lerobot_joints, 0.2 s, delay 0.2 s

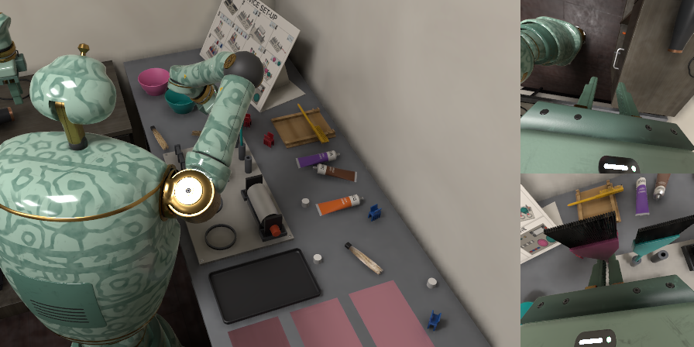R joints 131 14 -134 96 -123 98 -76, 574 -214 131, 33 -58 -75, -87 -50 0, 7. L joints 140 70 -101 118 -117 136 118, 383 333 263, 0 0 -100, 87 48 0, 36. Torso joints 272. Base. Camera -681 -527 1160, 70 13 -70, 19 -98 0
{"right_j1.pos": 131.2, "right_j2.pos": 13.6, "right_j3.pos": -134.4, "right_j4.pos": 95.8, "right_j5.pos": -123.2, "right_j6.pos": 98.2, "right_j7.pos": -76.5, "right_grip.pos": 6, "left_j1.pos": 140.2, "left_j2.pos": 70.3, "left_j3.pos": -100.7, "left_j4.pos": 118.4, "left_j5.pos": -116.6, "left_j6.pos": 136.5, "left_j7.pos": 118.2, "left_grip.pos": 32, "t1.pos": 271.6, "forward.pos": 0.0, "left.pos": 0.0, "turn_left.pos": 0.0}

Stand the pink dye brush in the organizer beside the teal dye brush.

{"right_j1.pos": 128.6, "right_j2.pos": 13.3, "right_j3.pos": -135.0, "right_j4.pos": 95.8, "right_j5.pos": -124.7, "right_j6.pos": 96.9, "right_j7.pos": -73.8, "right_grip.pos": 0, "left_j1.pos": 140.1, "left_j2.pos": 70.3, "left_j3.pos": -100.7, "left_j4.pos": 118.4, "left_j5.pos": -116.6, "left_j6.pos": 136.4, "left_j7.pos": 118.2, "left_grip.pos": 32, "t1.pos": 271.6, "forward.pos": 0.1, "left.pos": 0.0, "turn_left.pos": 0.0}
